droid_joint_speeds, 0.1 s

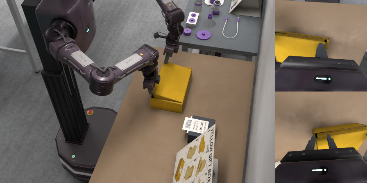R joints 85 39 -100 103 -68 -3 158, 448 -102 125, 1 18 -98, 8 98 18, 40. L joints 90 27 -110 81 -70 18 141, 486 114 117, -20 -15 -97, 4 99 -16, 0. Torso joints 793. Base. Camera 702 -1286 1456, -18 64 -74, 98 21 -6

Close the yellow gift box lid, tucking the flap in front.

[-0.01, -0.05, -0.01, -0.06, 0.01, 0.00, -0.01, 0.64, 0.00, 0.00, 0.00, 0.00, 0.00, 0.00, 0.00, 1.00, 0.000, 0.000, 0.000, 0.00]
